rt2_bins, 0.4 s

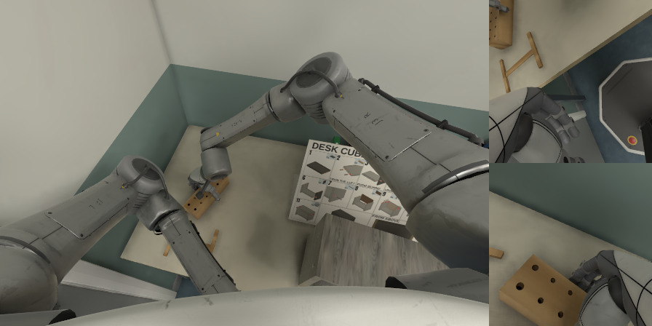R 503 99 833, -14 -16 -98, 64 74 -21, 80, tips 11 3 134, 25 99 135, 7 99 135, -11 100 132. L 72 115 867, -51 28 -81, -85 -4 53, 26, tips 15 -29 135, 25 -71 136, 7 -72 135, -11 -72 131. Base. Head -5 56. Camera 126 -6 1575, 56 -5 -83, -9 -100 0

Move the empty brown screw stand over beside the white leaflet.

0 128 128 128 128 128 128 99 129 133 128 128 121 128 128 122 128 128 123 128 128 128 128 128 128 128 191 128 128 128 128 128 128 128 128 128 128 128 128 128 128 128 128 128
